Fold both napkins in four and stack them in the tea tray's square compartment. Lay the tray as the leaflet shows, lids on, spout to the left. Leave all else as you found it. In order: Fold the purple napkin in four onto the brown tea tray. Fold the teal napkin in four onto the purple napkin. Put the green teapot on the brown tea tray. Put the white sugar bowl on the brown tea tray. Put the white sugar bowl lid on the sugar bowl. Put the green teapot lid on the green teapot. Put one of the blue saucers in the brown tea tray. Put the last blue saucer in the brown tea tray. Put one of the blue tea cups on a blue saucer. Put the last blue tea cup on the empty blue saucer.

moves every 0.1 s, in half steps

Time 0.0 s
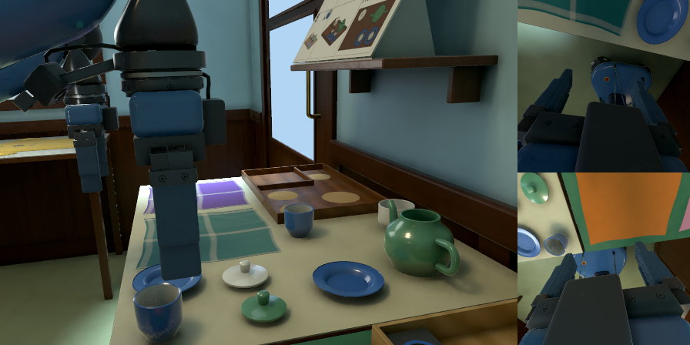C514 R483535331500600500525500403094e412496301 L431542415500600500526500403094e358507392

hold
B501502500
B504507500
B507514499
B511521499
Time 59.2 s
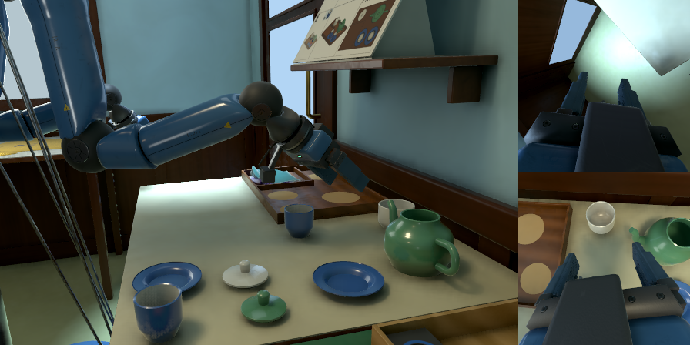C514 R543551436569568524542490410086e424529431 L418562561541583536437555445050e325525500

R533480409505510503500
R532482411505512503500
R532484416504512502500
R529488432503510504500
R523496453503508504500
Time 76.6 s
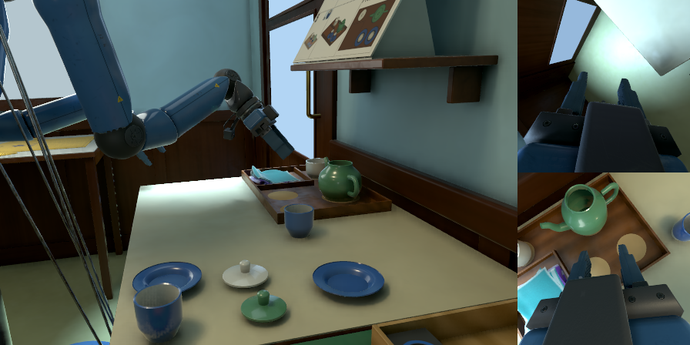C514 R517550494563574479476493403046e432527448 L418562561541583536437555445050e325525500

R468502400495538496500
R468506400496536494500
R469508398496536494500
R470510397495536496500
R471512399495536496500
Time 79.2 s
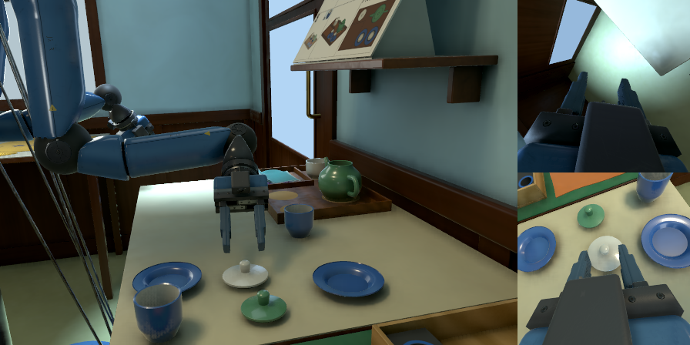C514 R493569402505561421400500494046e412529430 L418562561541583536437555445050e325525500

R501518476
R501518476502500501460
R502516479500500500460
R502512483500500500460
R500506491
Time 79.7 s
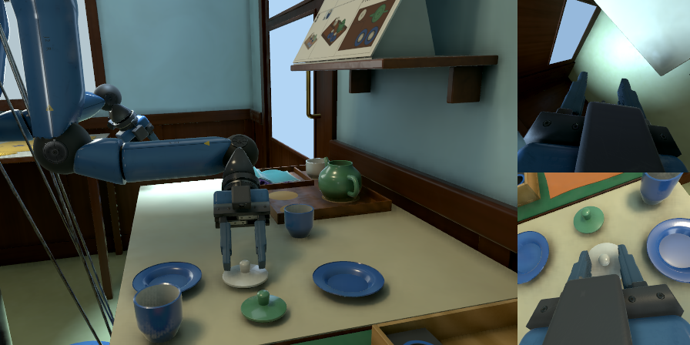C514 R493573396505562421400500494037e412529431 L418562561541583536437555445050e325525500

R499502497500498500463
hold
R500502500500500500500
hold
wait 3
R501492503
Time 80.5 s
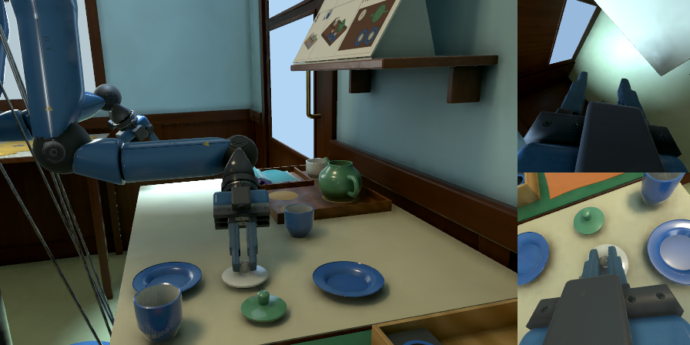C514 R493573396505562421400500493016e412529431 L418562561541583536437555445050e325525500

R503480508500498500500
R507474521500492500500
R512472539500488500500
R520468563500480500500
R530464584500474500500
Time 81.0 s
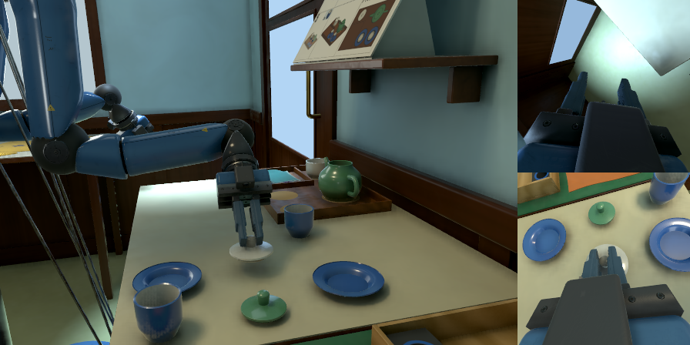C514 R497566407515562423402500481016e411529430 L418562561541583536437555445050e325525500

R536464595500470500500
R536464600500470500500
R535466602500468500500
R536468604500468500500
R536468604500468500500
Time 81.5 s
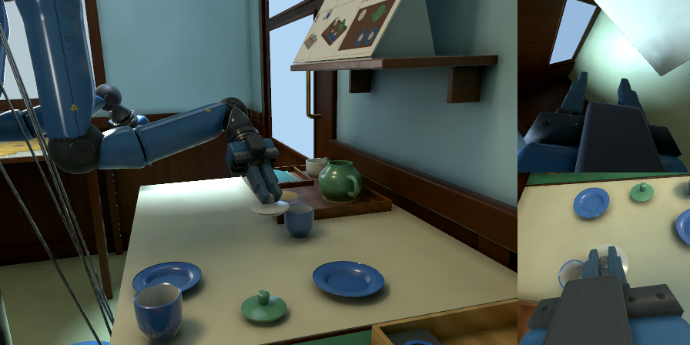C514 R507556435537561430412500453016e418529431 L418562561541583536437555445050e325525500

R536468604502466501500
R536470604502466501500
R538470605500466500500
R537472607500466500500
R537474607500466500500
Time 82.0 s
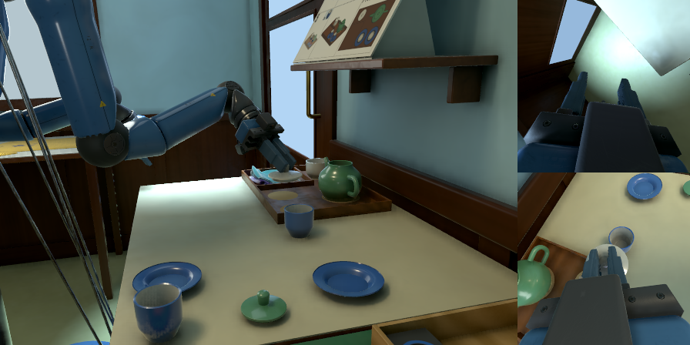C514 R516548464557561445431500428016e426528440 L418562561541583536437555445050e325525500

R539474608500464500500
R539476608502464501500
R536480604503466499500
R535486597501468498500
R528492576500474500500
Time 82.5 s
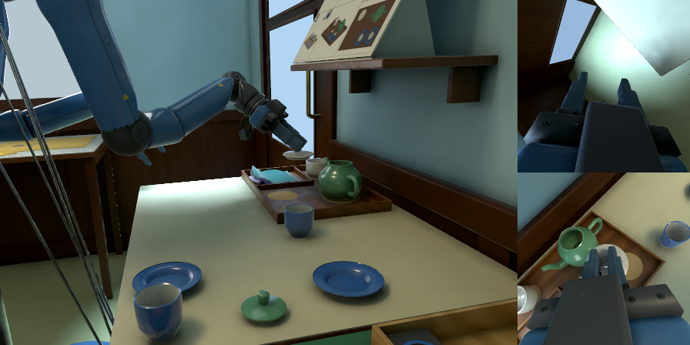C514 R526543492571561465456500410016e434526451 L418562561541583536437555445050e325525500

R520496554500480500500
R518498546500484500500
R518500549502484501500
R524504569502478501500
R531506593500470500500
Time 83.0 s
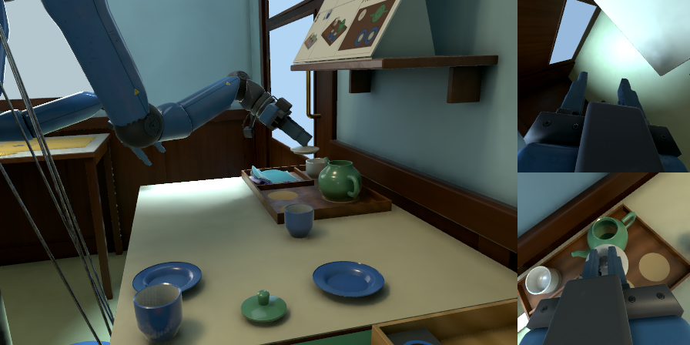C514 R532544509576562479474500403016e439523458 L418562561541583536437555445050e325525500

R535508606500468500500
R536512609500468500500
R536516609503466499500
R534520608503466499500
R532526600502468501500
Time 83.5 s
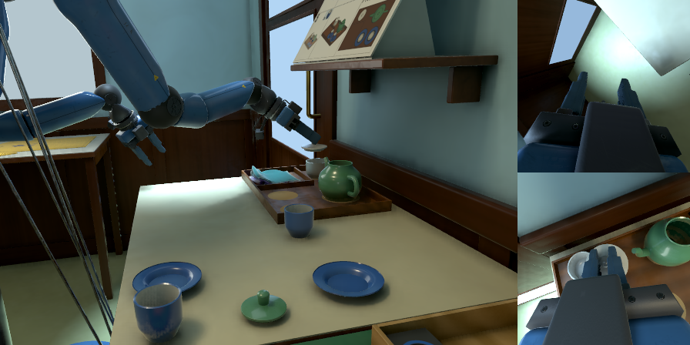C514 R542548538579561503504500400016e447515471 L418562561541583536437555445050e325525500

R525530590500468500500
R518530564500476500500
R510526538502482501500
R507526521502486501500
R505524513500490500500
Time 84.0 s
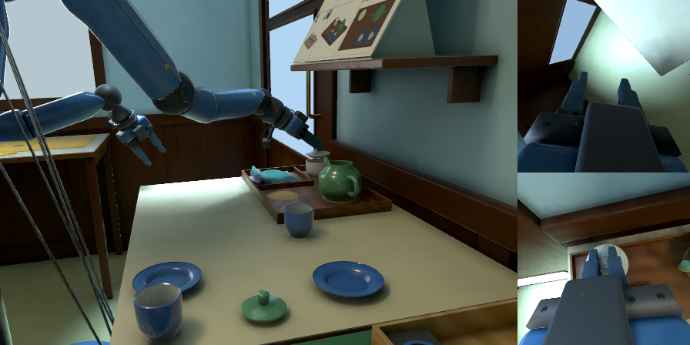C514 R546556552577562518523500403016e453508478 L418562561541583536437555445050e325525500

R501514507
hold
hold
hold
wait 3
R499500497
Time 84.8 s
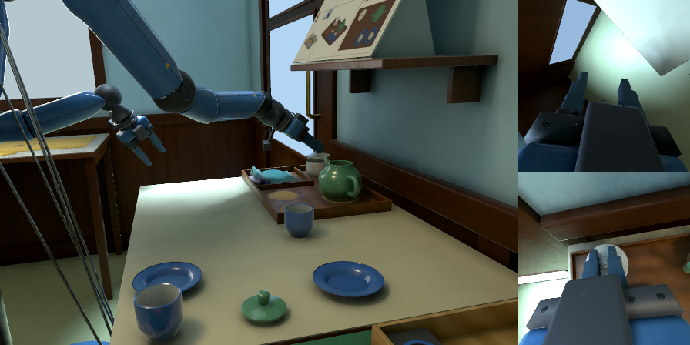C514 R546558552577562519524500403016e453508479 L418562561541583536437555445050e325525500

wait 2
R500498500
hold
R498500499
R499504497
R499508497
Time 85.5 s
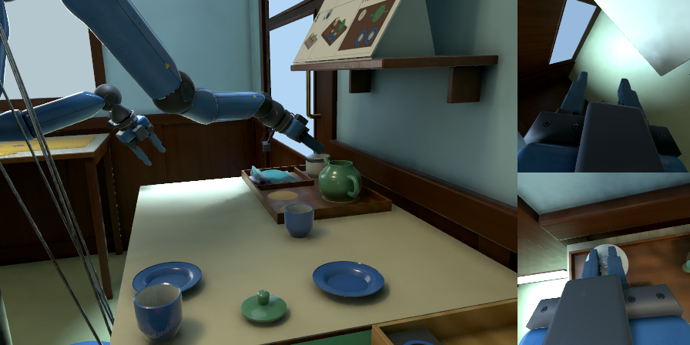C514 R546558552577562518524500403016e453508478 L418562561541583536437555445050e325525500

R498510499
R498510499
R500510500
R500508500
R500506500
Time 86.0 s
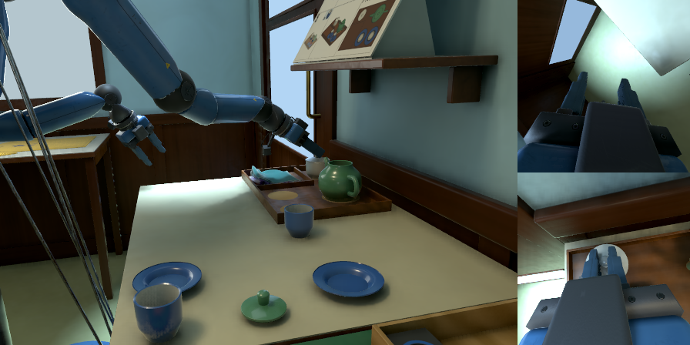C514 R546561552577562519524500403016e453508479 L418562561541583536437555445050e325525500

hold
R500502500
hold
hold
R500500500500500500516
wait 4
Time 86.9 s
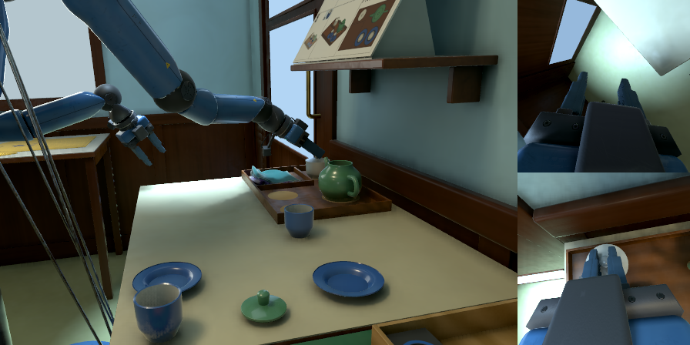C514 R546562552577561519524500403016e454507479 L418562561541583536437555445050e325525500

hold
hold
R500500500
hold
hold
R487488496
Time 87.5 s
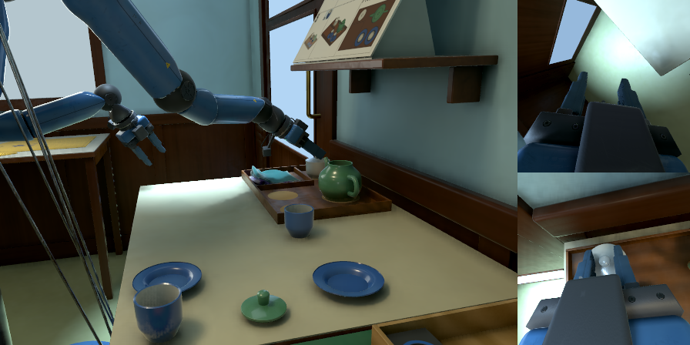C514 R545561552577561519524500403032e454507479 L418562561541583536437555445050e325525500

R473478491
R473480487500502500500
R478486481500504500514
R480492459500512500500
R480496435502518501500
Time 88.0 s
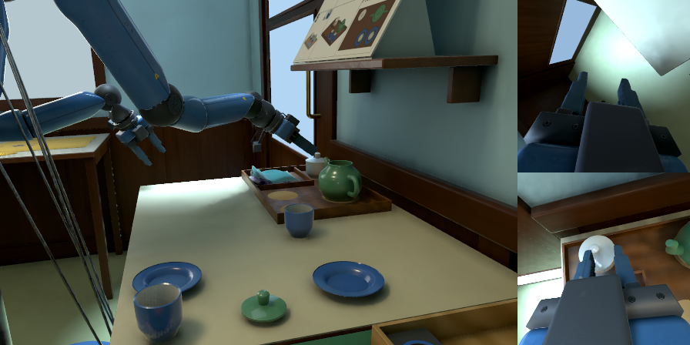C514 R538557544577562514518500402040e447514472 L418562561541583536437555445050e325525500

R476496413502526501500
R474498394501532503500
R473500387501534503500
R473502387502534501500
R473502387500534500500
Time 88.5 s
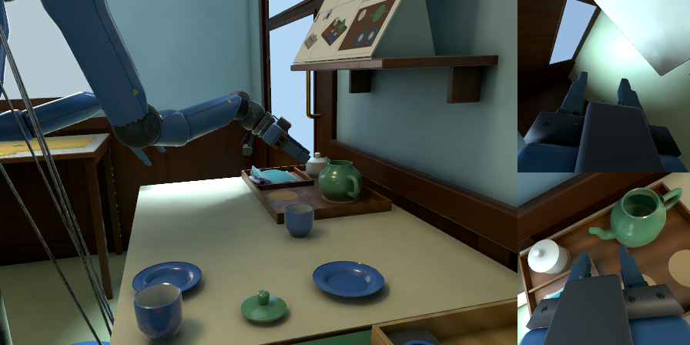C514 R531557515577563493489502401046e438523458 L418562561541583536437555445050e325525500

R475502386499534502500
R475504386501536503500
R474504385501536503500
R474504385501536503500
R474502385500536500500
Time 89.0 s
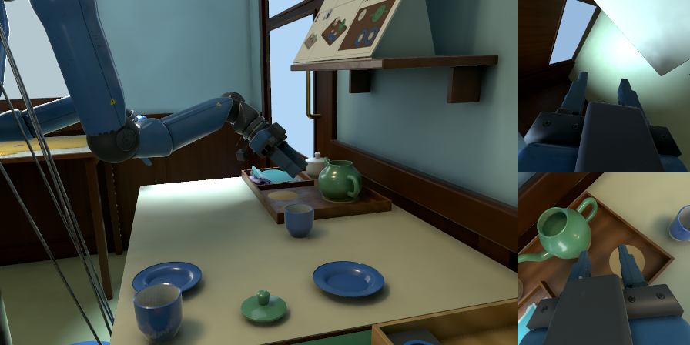C514 R524558484569565470457503410046e430527445 L418562561541583536437555445050e325525500

R475502388500534500500
R475504388501534503500
R474504385501536503500
R475504388499536502500
R477502400499532502500
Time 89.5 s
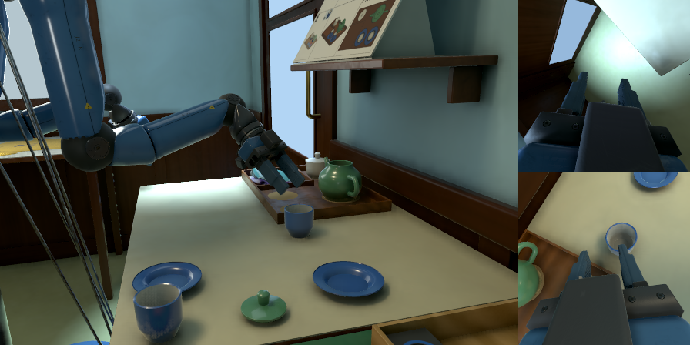C514 R517559453555567450431503428046e422529435 L418562561541583536437555445050e325525500

R483502416499528502500
R489502441499520502500
R491502458499514502500
R490502451500516500500
R487504431498522499500
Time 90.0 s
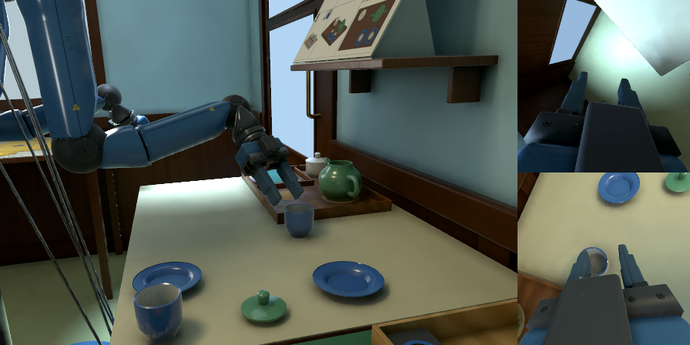C514 R513560437544567441419502442046e419529432 L418562561541583536437555445050e325525500

R481508411499528502500
R476510397499530502500
R475510392499530502500
R473512391499532502500
R473512391500532500500
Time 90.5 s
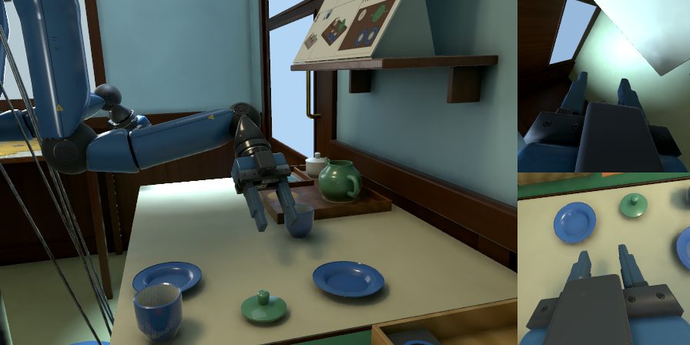C514 R507563408524568431405501467046e415529431 L418562561541583536437555445050e325525500

R472512393500530500500
R475514397499528502500
R477514405499526502500
R483512425500520500500
R490510448500514500500
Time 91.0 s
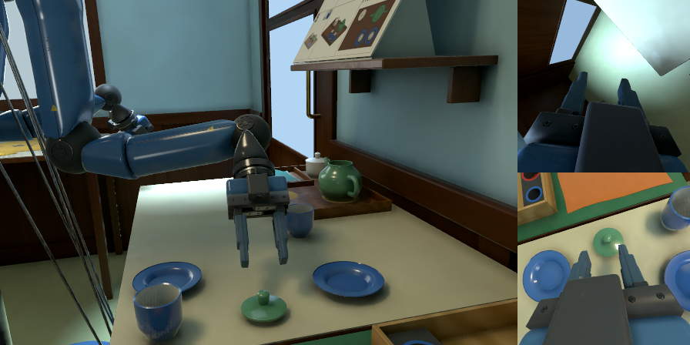C514 R501567383507569428400500490046e417529432 L418562561541583536437555445050e325525500

R493510463500508500500
R497508474500504500500
R498504486
hold
hold
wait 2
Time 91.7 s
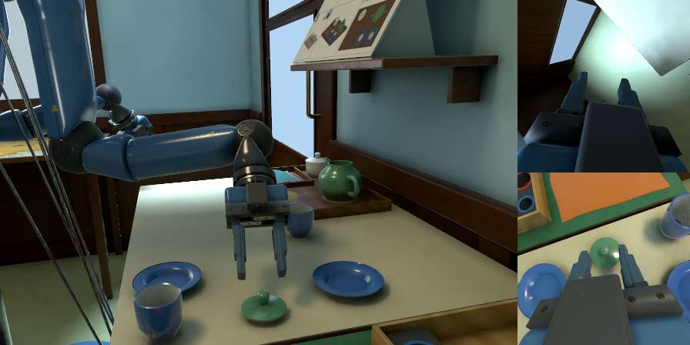C514 R500568379505569427400500493046e418529432 L418562561541583536437555445050e325525500

hold
R502500501
hold
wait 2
R500508491
R500516482
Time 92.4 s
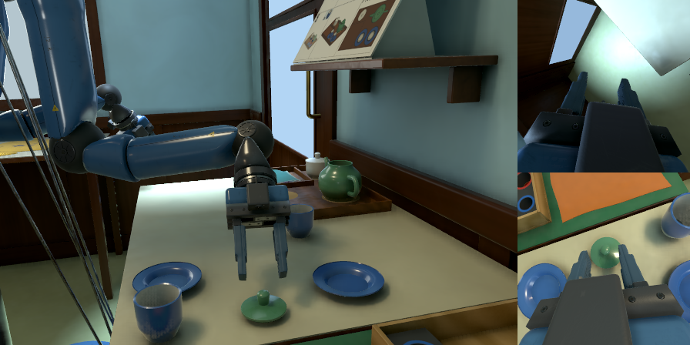C514 R500569378505569427400500493046e418529432 L418562561541583536437555445050e325525500

R500518478
R500518478500502500460
R501518480500502500460
R501514485500500500460
R502508492
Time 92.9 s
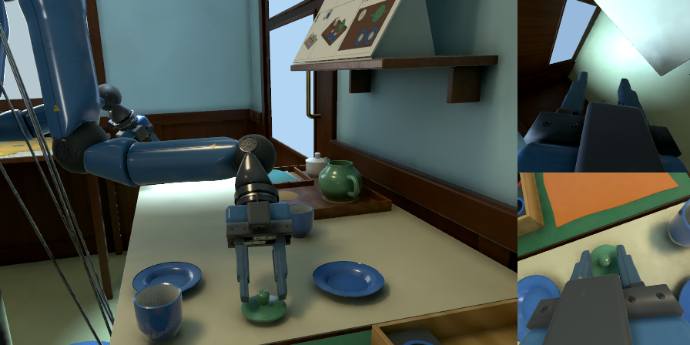C514 R501574372504569427400500494033e420529431 L418562561541583536437555445050e325525500

R501502498500500500467
hold
R500502500
hold
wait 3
R500490500500498500500
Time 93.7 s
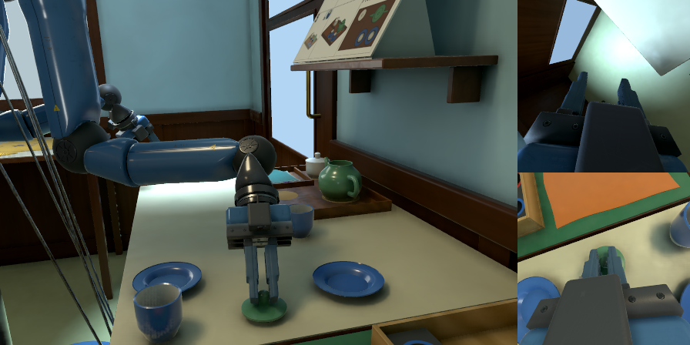C514 R501574372505568427400500494015e420529431 L418562561541583536437555445050e325525500

R501478503500496500500
R506468510500492500500
R510462520500486500500
R517450537500478500500
R525438554498470499500
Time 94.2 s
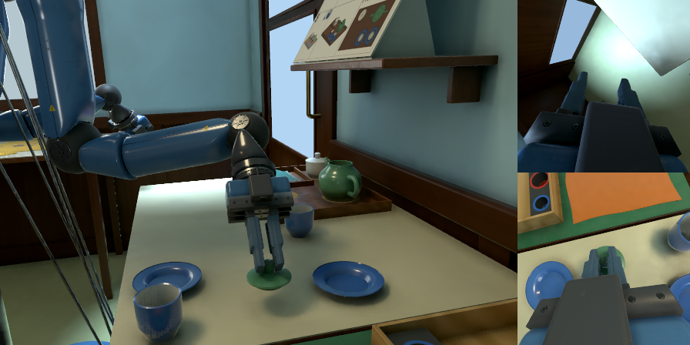C514 R504563379515568429402500479015e417529432 L418562561541583536437555445050e325525500

R531434569498466499500
R534436577500464500500
R536440582500464500500
R537444585500464500500
R539448588500464500500
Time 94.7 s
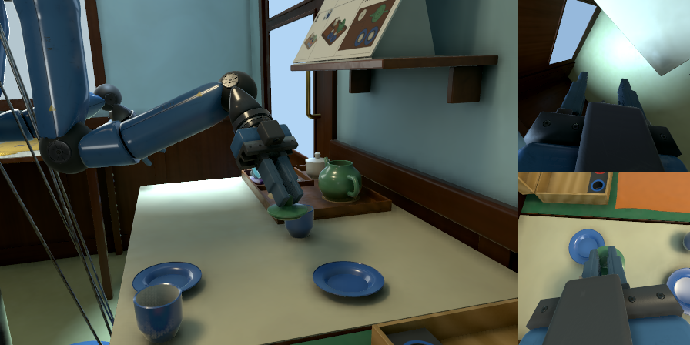C514 R513546401538568437415500448015e414529431 L418562561541583536437555445050e325525500

R539450588500466500500
R535460579500470500500
R528470567502474501500
R521478548502480501500
R516486536500486500500
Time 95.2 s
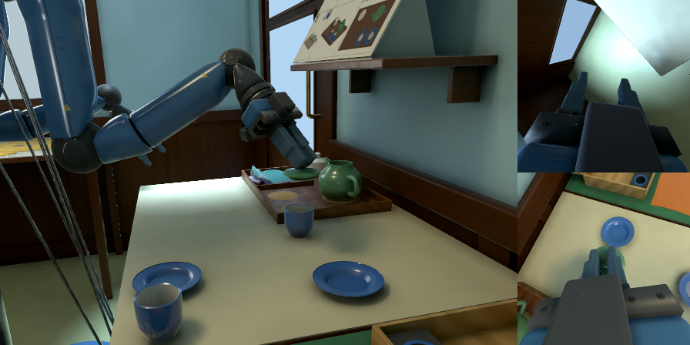C514 R521537419552568449430500429015e419529432 L418562561541583536437555445050e325525500

R518486545500484500500
R525482563500476500500
R533480583500470500500
R539482594500466500500
R542488601500464500500
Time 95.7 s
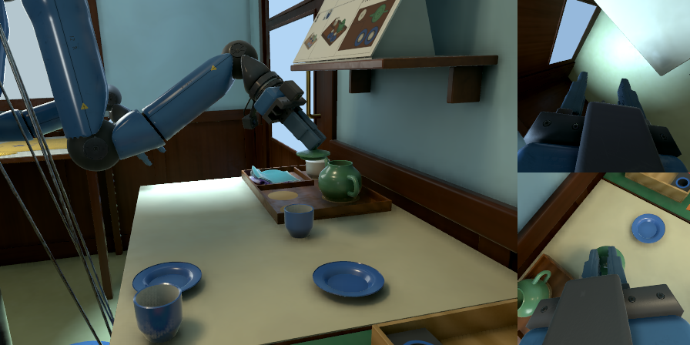C514 R529533440563568463450499413015e425529434 L418562561541583536437555445050e325525500

R541496602502464501500
R541502602503464499500
R541508602501464498500
R540514602500464500500
R540520602500462500500
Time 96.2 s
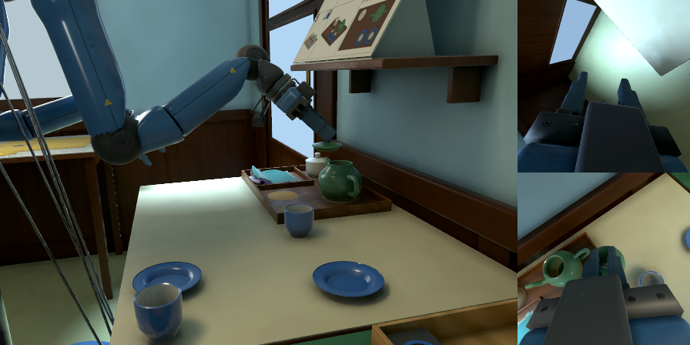C514 R540535468572568486482499402015e434527440 L418562561541583536437555445050e325525500

R540524602502462501500
R539528599503464499500
R538534596501464498500
R533536587500466500500
R525530568502474501500
